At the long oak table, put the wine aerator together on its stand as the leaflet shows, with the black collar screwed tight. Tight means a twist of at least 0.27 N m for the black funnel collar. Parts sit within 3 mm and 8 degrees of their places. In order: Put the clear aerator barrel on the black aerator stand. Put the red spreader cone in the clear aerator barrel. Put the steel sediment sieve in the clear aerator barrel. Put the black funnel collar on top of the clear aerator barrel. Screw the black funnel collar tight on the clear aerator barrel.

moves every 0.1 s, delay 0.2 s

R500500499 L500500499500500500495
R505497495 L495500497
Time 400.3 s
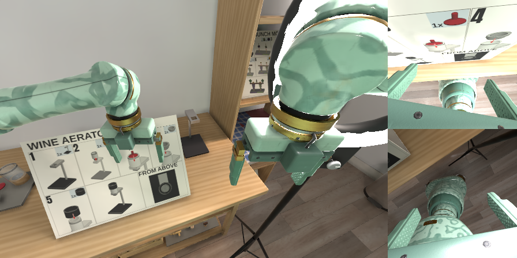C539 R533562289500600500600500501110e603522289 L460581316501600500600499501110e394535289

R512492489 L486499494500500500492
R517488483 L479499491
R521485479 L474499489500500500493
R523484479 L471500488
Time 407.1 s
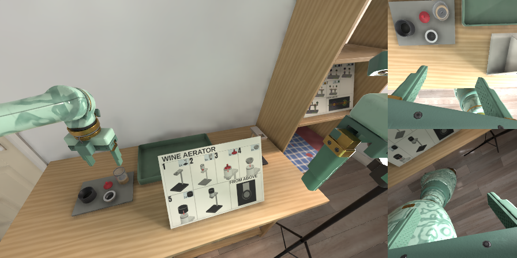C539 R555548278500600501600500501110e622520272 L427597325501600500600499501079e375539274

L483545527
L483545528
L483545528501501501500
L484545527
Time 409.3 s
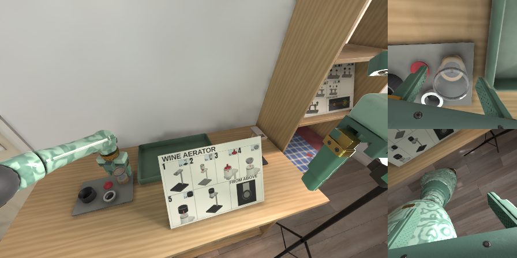C539 R555548278500600501600500501110e622520272 L413649351500600500600500501079e395568286

L500500500
L500500500500500500464
hold
hold
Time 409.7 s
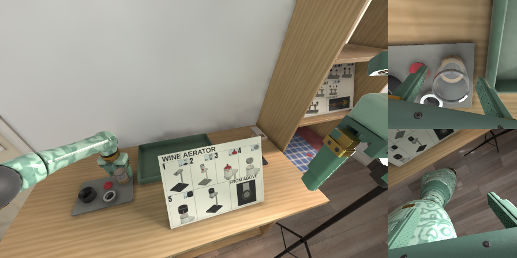C539 R555548278500600501600500501110e622520272 L412650351500600500600500501079e395568286

hold
hold
L500500499500500500493
L500500499500500500504
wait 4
L500492500
L500483500
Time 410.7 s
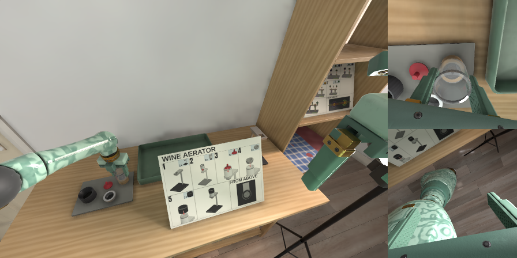C539 R555548278500600501600500501110e622520272 L412650351500600500600500501049e395568286

L500473500
L500468500
L500471500
L501477500
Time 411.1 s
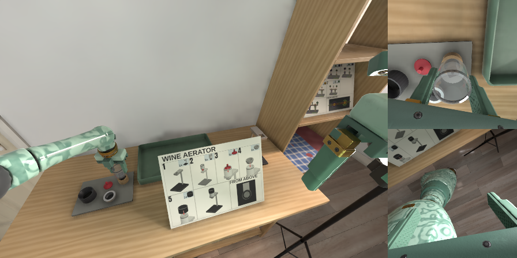C539 R555548278500600501600500501110e622520272 L412640351500600500600500501049e391563285

L500487500
Le500495502
hold
hold
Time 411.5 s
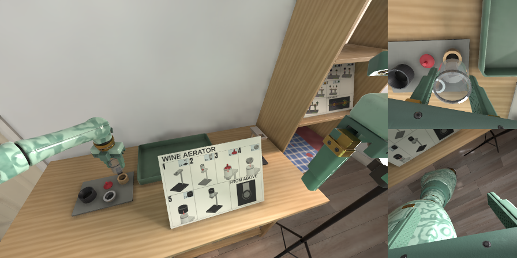C539 R555548278500600501600500501110e622520272 L412634351500600500600500501049e389560285

L500487501500497500500
L500473503500493500500
L502461510500489500500
L503453517500487500500
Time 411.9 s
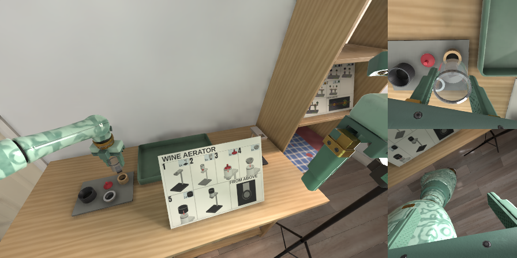C539 R555548278500600501600500501110e622520271 L412628352500600500600500506049e389557286

L503449523500486500500
L503451526500486500500
L503461522500489500500
L502472515500492500500
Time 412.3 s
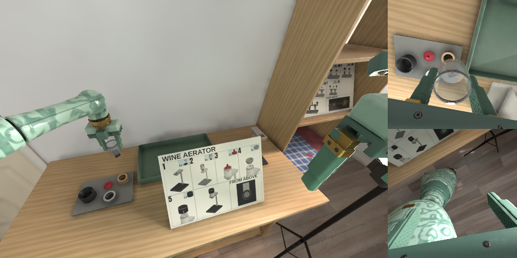C539 R555548278500600501600500501110e622520272 L413609360500600500597500524049e392550290

L501485508
hold
hold
L500499499
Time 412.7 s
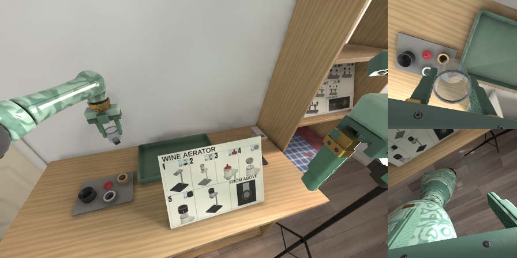C539 R555548278500600501600500501110e622520272 L414599366501600500594499533049e399544295

L500499499
B502497494
B505490482
L502500500500500501500 B508483470
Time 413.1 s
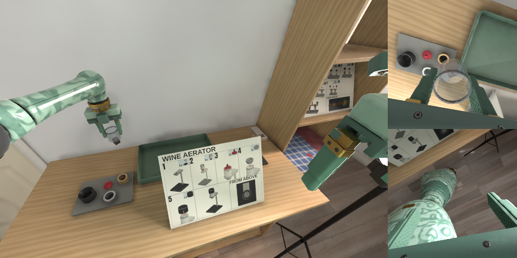C539 R555548278500600501600500501110e622520272 L414599366501600500594499533049e399544295

B510476459
B513470449
B515465441
B516461433
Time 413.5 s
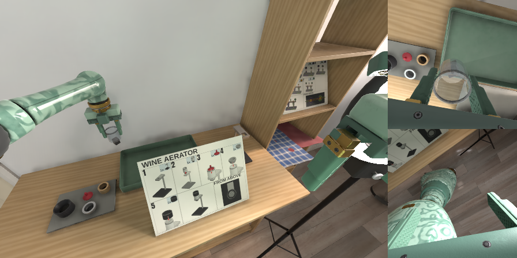C539 R555548278500600501600500501110e622520272 L414600365500600500594500533049e399544295

B517458428
L502498500 B518456425
B518455424
B518457426
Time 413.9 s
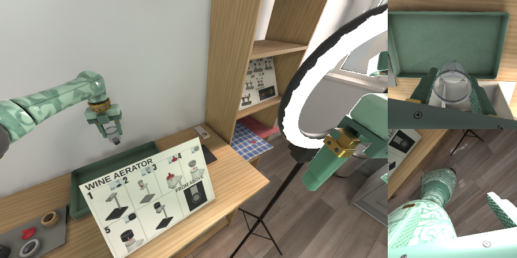C539 R555548278500600501600500501110e618520274 L414600365500600500594500533049e395544290

B517459429
B516462435
B514466443
B512471451
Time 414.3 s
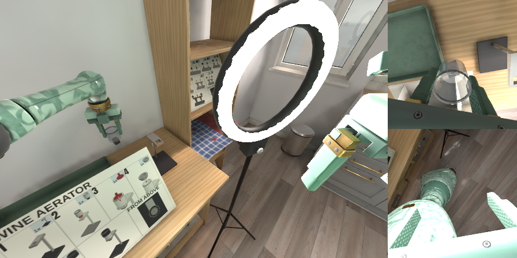C539 R555548278500600501600500501110e618520273 L414600366500600500594500533049e395544291

L499499498 B510478462
B507485474
B504492486
hold
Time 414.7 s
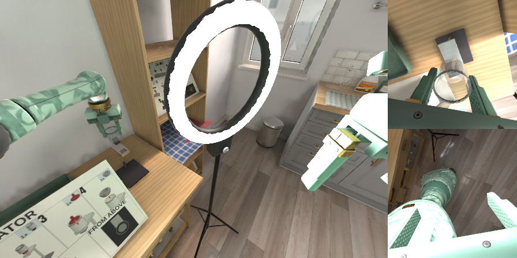C539 R555548278500600501600500501110e620520272 L414599365499600500594501533049e397544293

hold
hold
hold
hold
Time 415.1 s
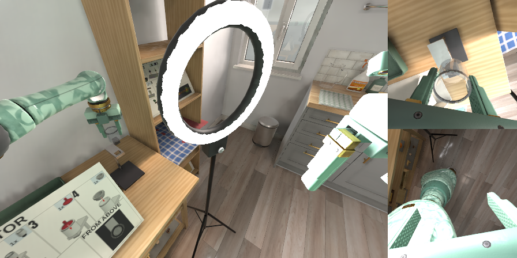C539 R555548278500600501600500501110e622520272 L414600366500600500594500533049e399544295

L501505492
L502511485
L501514484500499500500
L501513487
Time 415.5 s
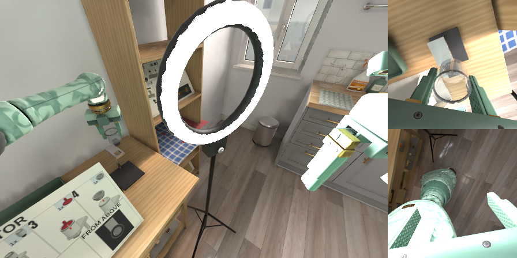C539 R555548278500600501600500501110e622520271 L415602362500600500594500533049e396545293

L502511493
L501510498
L500509500
L500507499
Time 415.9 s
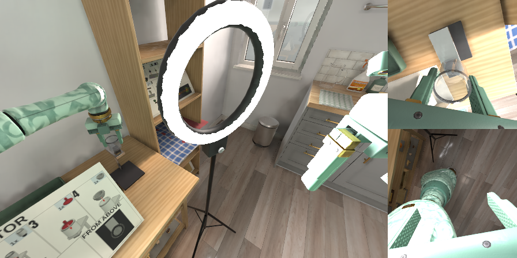C539 R555548278500600501600500501110e622520272 L415607359500600500594500534049e393547291

L501505500
L500501500
hold
hold
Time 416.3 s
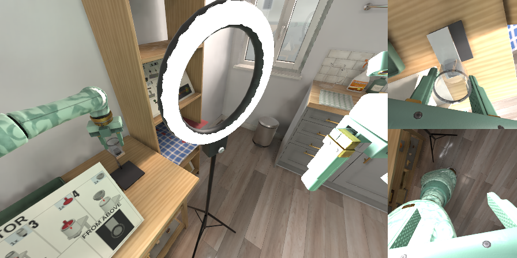C539 R555548278500600501600500501110e622520272 L415610359500600499594501534049e393548291

hold
hold
L501499500
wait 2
L501505500
L501512500
L501512500
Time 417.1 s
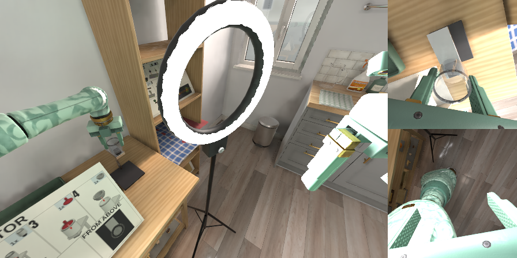C539 R555548278500600501600500501110e622520272 L415611359499600499594501534049e393549291

L500507500501500500515
L500503500
L500501500
hold
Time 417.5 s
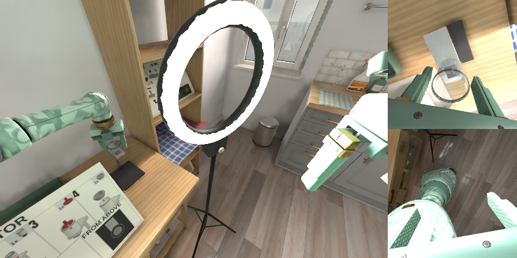C539 R555548278500600501600500501110e622520272 L415614359500600500594500534064e394551291

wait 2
L500489499
L500478499
L500468500
L500462500
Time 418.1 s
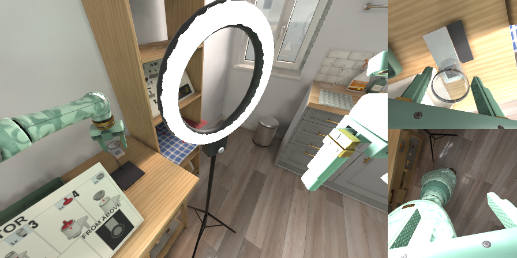C539 R555548278500600501600500501110e622520271 L415613359499600500594500534064e393550290

L500465500
L500473500
L500486500
L500495500
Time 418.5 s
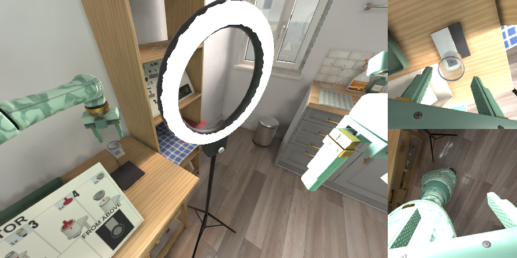C539 R555548278500600501600500501110e622520272 L415597359499600501594500534064e392542290

hold
hold
hold
B498503505
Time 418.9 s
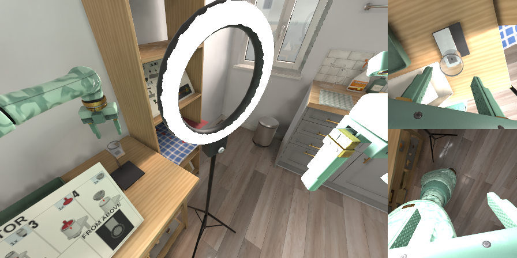C539 R555548278500600501600500501110e622520272 L415594359499600500594500534064e392541291

B496509516
L498500498500500499500 B493515527
B489521537
B485527547
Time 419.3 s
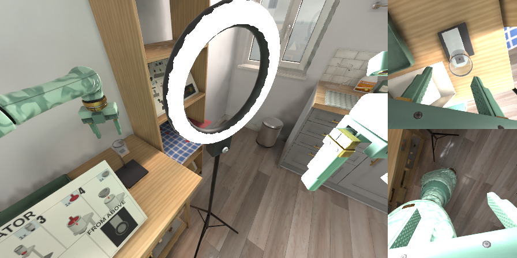C539 R555548278500600501600500501110e621520271 L415594359499600500594500534064e392541290

B483532555
B481536562
B479537566
B477539570
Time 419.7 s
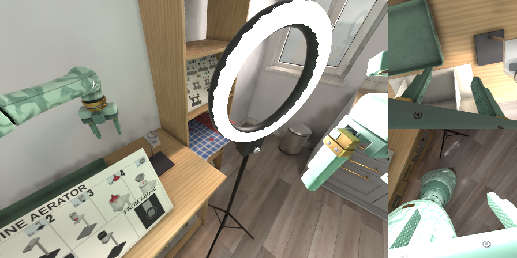C539 R555548278500600501600500501110e625520270 L415594359500600500594500534064e396541294

B477541572
B477541572
B478539569
B480537565
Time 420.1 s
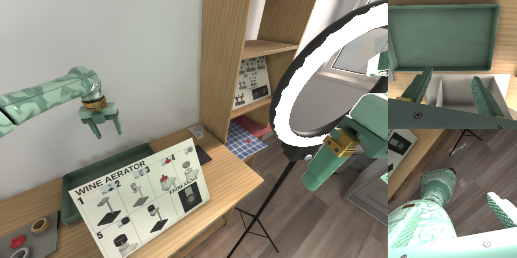C539 R555548278500600501600500501110e626520269 L415594359500600500594500534064e397541294

B482534559
B484529551
B487524543
L502499500 B490519533
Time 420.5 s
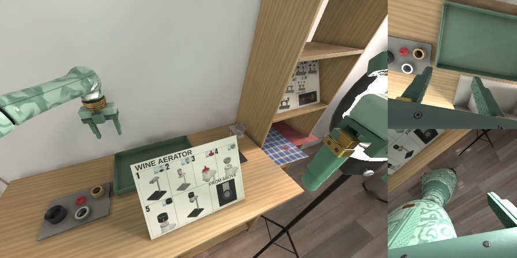C539 R555548278500600501600500501110e622520272 L415595359500600500594499534064e393541291

B494513522
B497506510
hold
hold
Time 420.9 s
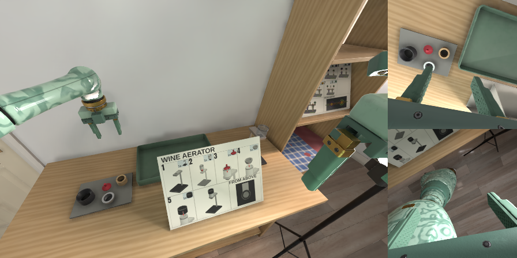C539 R555548278500600501600500501110e623520272 L415595359501600500594499534064e394541291

hold
hold
hold
hold
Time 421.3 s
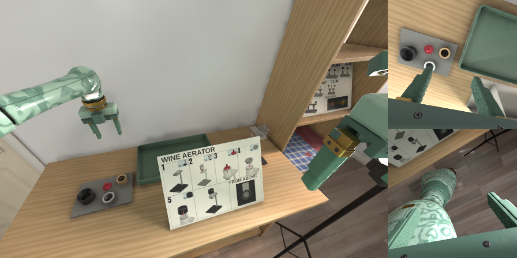C539 R555548278500600501600500501110e622520272 L415594359500600500594500534064e392541291

hold
hold
hold
L496510496500500500497
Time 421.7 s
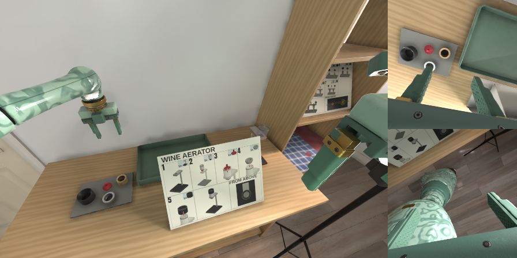C539 R555548278500600501600500501110e622520272 L415594359500600500594500534064e392541291

L492522493500500500490
L487535489500500500494
L484543486500500500495
L483548484
